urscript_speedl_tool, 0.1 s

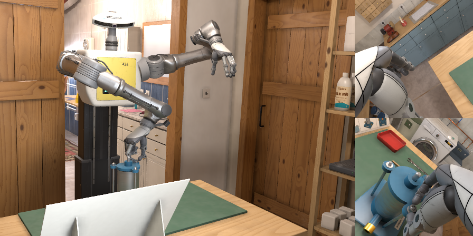R -155 442 1538, 1 100 0, -75 1 -66, 7, tips 17 34 122, 19 68 123, 7 47 76, -11 45 66. L 203 73 1780, 0 100 0, -56 0 83, 104, tips 9 10 133, 25 -112 135, 7 -113 135, -11 -113 131. Base. Camera 626, 1 16 99, 100 -4 0

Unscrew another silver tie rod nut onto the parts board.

speedl(in_tool([0.003, -0.010, -0.002, 0.02, 0.01, 1.98]), a=5) # right
rq_move(237) # right
set_thumb([0.000, 0.000, 0.000]) # right
set_index([0.000, 0.000, 0.000]) # right
set_middle([0.000, 0.000, 0.000]) # right
set_ring([0.000, 0.000, 0.000]) # right
speedl(in_tool([0.000, 0.000, 0.000, 0.00, 0.00, 0.00]), a=5) # left
rq_move(0) # left
set_thumb([0.000, 0.000, 0.000]) # left
set_index([0.000, 0.000, 0.000]) # left
set_middle([0.000, 0.000, 0.000]) # left
set_ring([0.000, 0.000, 0.000]) # left
set_base([0.000, 0.000, 0.00])
